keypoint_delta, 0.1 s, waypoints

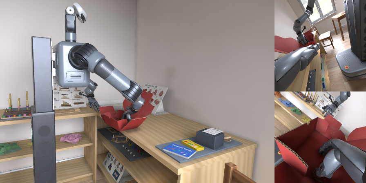R -67 436 1352, -5 100 -4, -59 0 80, 54, tips 17 11 124, 27 82 125, 6 82 124, -13 40 67. L -393 402 1588, -4 98 -22, -68 13 72, 28, tips 58 -103 74, 33 -142 96, 6 -152 102, -22 -144 98. Base. Camera 1216, 0 13 99, 100 -3 0

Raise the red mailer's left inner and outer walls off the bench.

R500506500503497491498501499t500500500i500500500m500502502r500500500 L518481483485499516492505509i500499500m500500499r500499499 B500500500
